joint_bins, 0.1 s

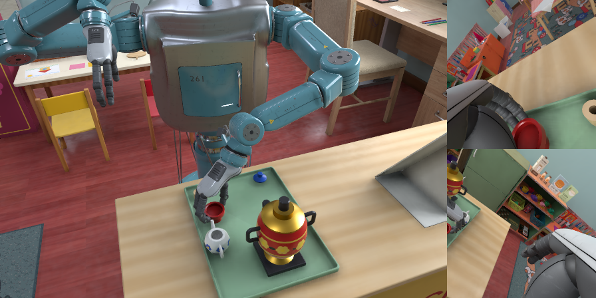R joints 114 64 -56 138 90 -105 70, 406 -242 310, 0 0 -100, 100 0 0, 96, tips 15 -12 123, 21 106 124, 4 106 125. L joints 99 18 -102 89 66 -43 32, 566 -28 41, 1 0 -100, -65 76 0, 46, tips 15 -15 124, 21 -75 125, 4 -76 125. Torso joints 195. Base. Camera 1152 -32 682, -79 5 -61, 9 100 -3

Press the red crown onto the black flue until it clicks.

128 128 128 128 128 128 128 255 128 128 128 128 128 128 128 128 128 128 128 128 128 128 128 128 80 128 128 128 128 129 128 128 129 128 128 128 128 128
